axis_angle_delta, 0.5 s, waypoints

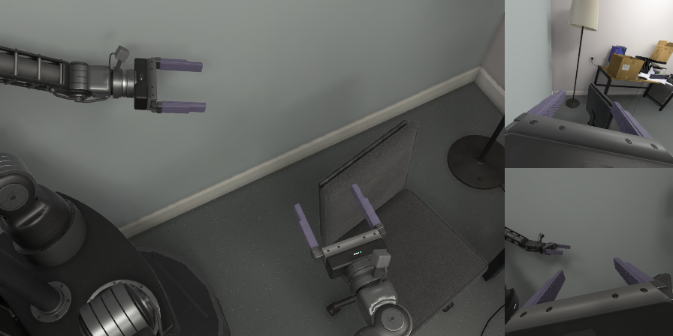R 499 -311 909, 41 91 -7, 91 -41 -2, 110. L 514 96 902, 76 -58 -29, -61 -79 -3, 103. Camera 128 -581 1859, 29 40 -87, 72 -69 -7

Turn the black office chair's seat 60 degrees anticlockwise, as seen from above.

right position: 0.0 0.1 0.0; rotation: -0.85 -0.40 0.33 0.1
left position: 3.7 -6.1 -5.0; rotation: 0.54 0.70 -0.48 4.0; gripper: 3.6
